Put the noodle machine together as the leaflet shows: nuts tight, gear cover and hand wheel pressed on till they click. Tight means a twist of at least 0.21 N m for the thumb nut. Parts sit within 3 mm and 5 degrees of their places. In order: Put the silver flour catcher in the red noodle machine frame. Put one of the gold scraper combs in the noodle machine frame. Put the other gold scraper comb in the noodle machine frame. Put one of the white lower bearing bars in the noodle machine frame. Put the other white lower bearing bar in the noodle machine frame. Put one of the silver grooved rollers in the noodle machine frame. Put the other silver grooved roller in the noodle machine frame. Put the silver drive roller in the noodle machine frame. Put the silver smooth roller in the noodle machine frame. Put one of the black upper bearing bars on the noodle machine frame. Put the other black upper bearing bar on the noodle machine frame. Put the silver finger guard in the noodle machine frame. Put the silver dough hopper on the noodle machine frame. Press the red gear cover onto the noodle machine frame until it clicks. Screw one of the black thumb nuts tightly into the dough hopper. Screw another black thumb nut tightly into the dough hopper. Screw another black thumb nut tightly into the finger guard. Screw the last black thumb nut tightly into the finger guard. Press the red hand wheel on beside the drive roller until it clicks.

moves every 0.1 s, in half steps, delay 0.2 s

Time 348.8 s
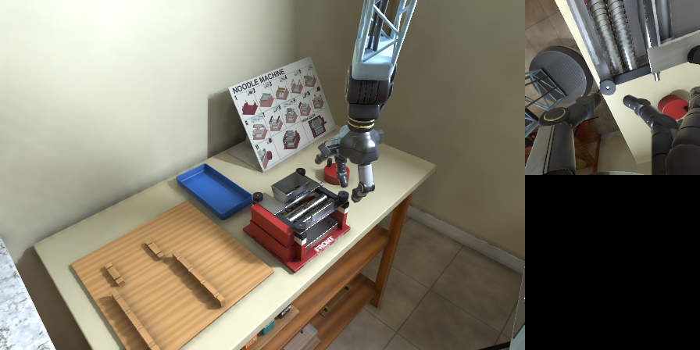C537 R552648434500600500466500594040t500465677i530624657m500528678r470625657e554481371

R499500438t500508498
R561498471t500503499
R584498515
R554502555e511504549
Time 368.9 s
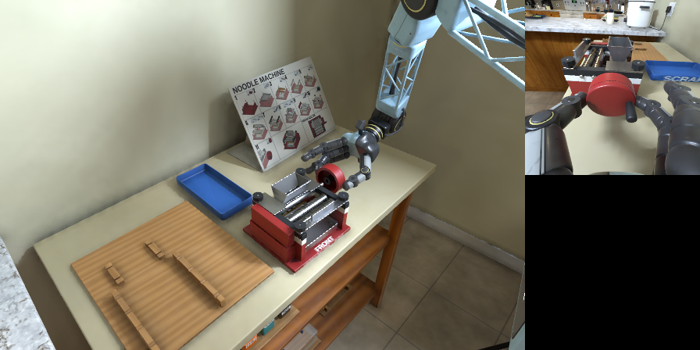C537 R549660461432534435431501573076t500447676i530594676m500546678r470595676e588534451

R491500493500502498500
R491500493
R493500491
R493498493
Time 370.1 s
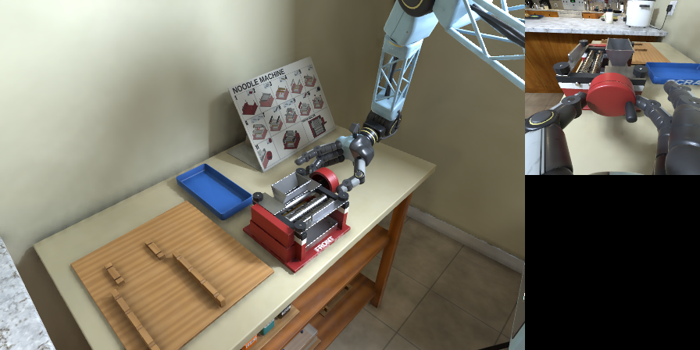C537 R544660456432534436432502573076t500447676i530594676m500546678r470595676e585532449

R493500493
R495498494
hold
hold
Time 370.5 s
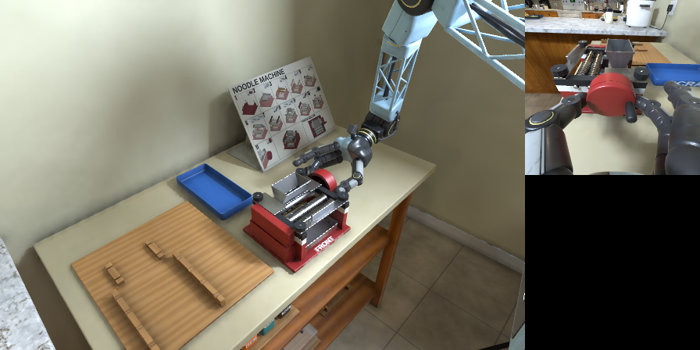C537 R543660455432535436432502573076t500447676i530594676m500546678r470595676e585531448

R496500496t500527496m500461490r500499500
Rt500512499m500482497
Rt500499500m500500501r500501500
R498500498r500501500e494500497
Rm500501500e494500497
Rt500500501
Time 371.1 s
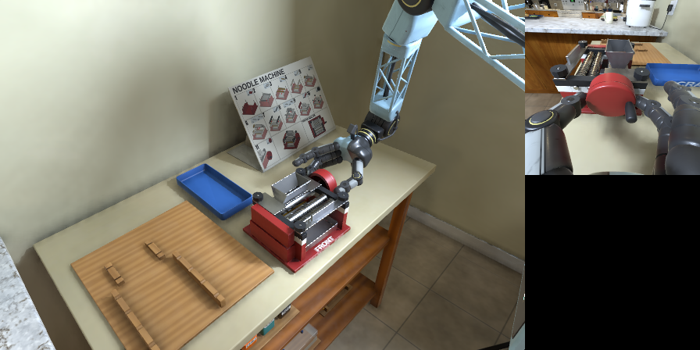C537 R542660455432535436432502573079t500445676i530594676m500547678r470595676e584532448

Rt500498500i500502499m500502499r500502499
Rt500492501i500507497m500507500r500507497
Rt500484500i500518490m500512500r500517491
Rt500485500i500520488m500513500r500517490
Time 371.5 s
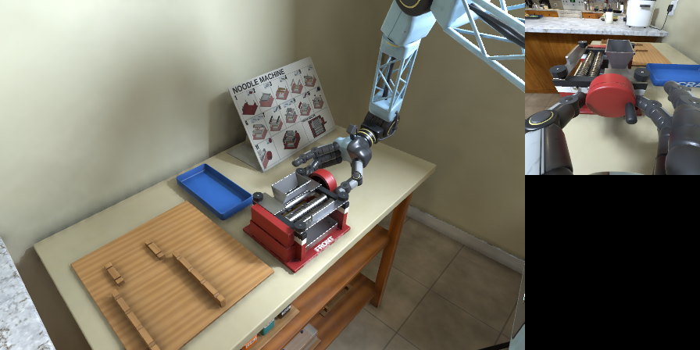C537 R542660455432535436432502573082t500444676i530595676m500549678r470596676e584532448

Ri500519487r500515490
Rt500496499i500514490m500505500r500511491
R507500505r500510492
R513498513t500502499i500505496r500507494
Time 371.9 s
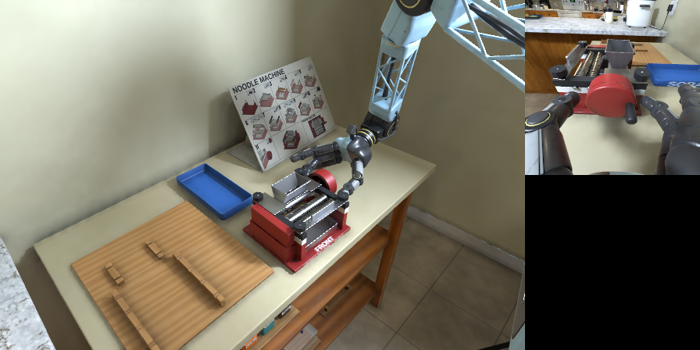C537 R542660455432535436432502573110t500428676i530617663m500562678r470615665e584532448

R527498523t500502500r500505496
R538500532t500502500
R544496539t500503500e522512514
R545488541t500503500
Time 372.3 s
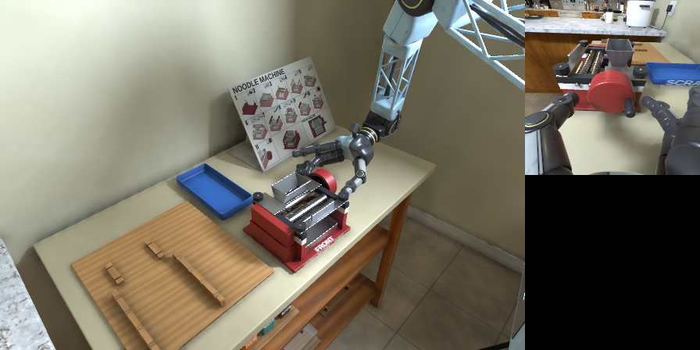C537 R546660458432535436432502573110t500430676i530624657m500563678r470624657e587533450

R538470536t500503500
R531452529t500503500
R524444522
R518444516
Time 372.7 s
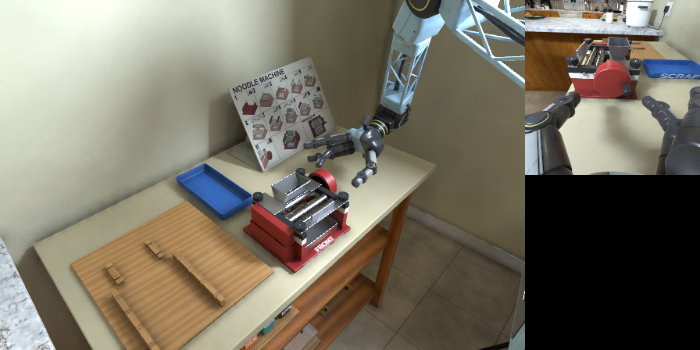C537 R555655466432535436432502573107t500433676i530624657m500563678r470625657e592531451

R511460511e503476492
R507478507
R500492502
hold
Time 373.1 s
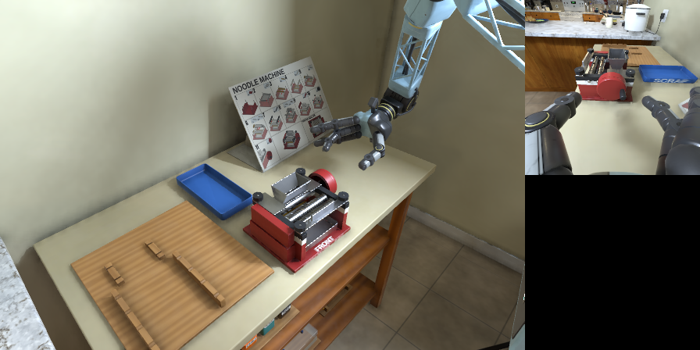C537 R559645469432535436432502573106t500434676i530624657m500563678r470625657e594525450

hold
hold
hold
hold
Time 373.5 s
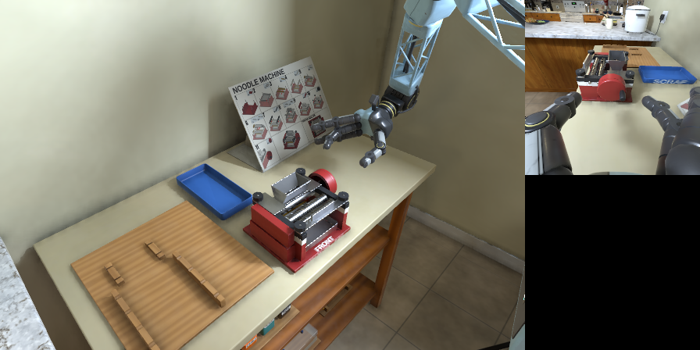C537 R559645470432535436432502573106t500434676i530624657m500563678r470625657e594525450

hold
hold
hold
hold
